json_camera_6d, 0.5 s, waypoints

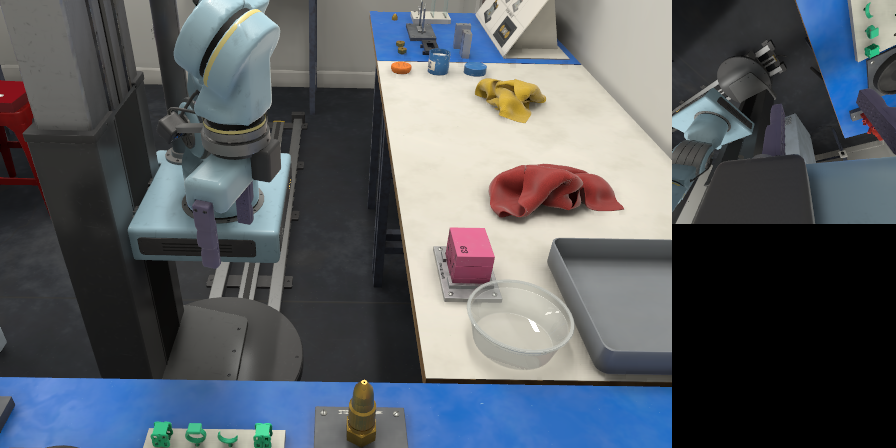R -104 -10 665, -2 82 57, -30 54 -78, 72. Camera 583, 2 -82 -58
{"arm": {"position": [-0.104, -0.010, 0.665], "rotation": [0.954, 0.186, -0.236, -0.300, 0.544, -0.784], "gripper": 0.072}}

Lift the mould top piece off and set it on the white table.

{"arm": {"position": [0.070, -0.019, 0.746], "rotation": [0.608, 0.466, -0.643, -0.793, 0.333, -0.509], "gripper": 0.072}}
